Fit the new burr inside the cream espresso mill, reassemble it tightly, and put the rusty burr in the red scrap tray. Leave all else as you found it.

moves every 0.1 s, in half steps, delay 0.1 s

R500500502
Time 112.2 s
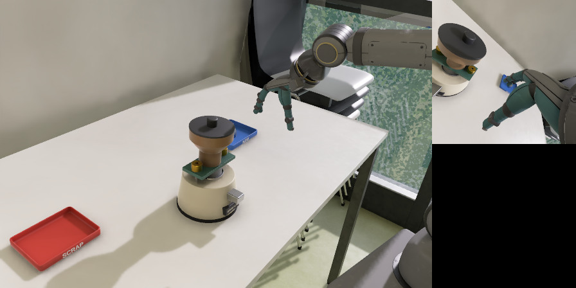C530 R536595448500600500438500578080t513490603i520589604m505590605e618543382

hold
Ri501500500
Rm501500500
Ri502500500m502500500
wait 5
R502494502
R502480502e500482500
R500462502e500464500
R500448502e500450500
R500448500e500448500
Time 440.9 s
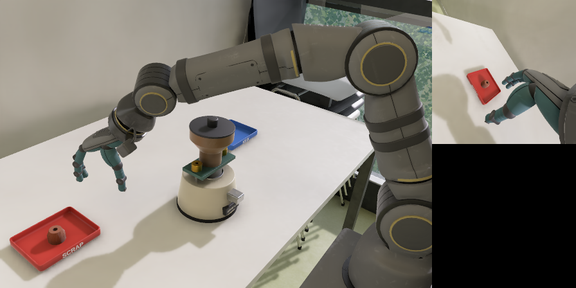C530 R454605395500600500406500534069t513498605i520580605m505581605e555538381

hold
R500500500
hold
hold
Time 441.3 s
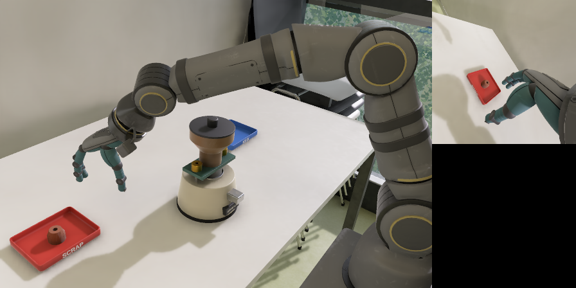C530 R454605395500600500406500534069t513498605i520580605m505581605e555538381

hold
hold
hold
hold
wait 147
done
